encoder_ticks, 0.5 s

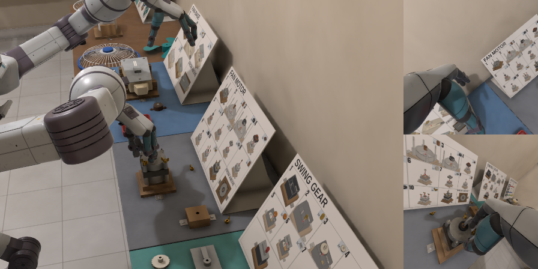R joints 148 22 -103 124 78 -105 137, 613 9 124, 4 -3 -100, 77 -64 5, 21, tips 21 30 153, 22 87 155, 9 55 92. L joints 119 66 -47 108 75 -97 34, 709 398 321, 0 0 -100, -100 0 0, 119, tips 22 14 152, 30 -130 154, 6 -130 154. Torso joints 291. Camera 737 -1276 1004, 3 84 -54, 100 -5 -2
3733,2296,874,3456,2939,857,3610,21,21,30,153,22,87,155,9,55,92,3403,2800,1517,3276,2904,943,2440,119,22,14,152,30,-130,154,6,-130,154,291

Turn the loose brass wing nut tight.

3737,2311,875,3479,2941,854,3617,21,21,30,153,23,87,155,9,54,93,3405,2800,1518,3276,2905,942,2440,119,22,14,152,30,-130,154,6,-130,154,289
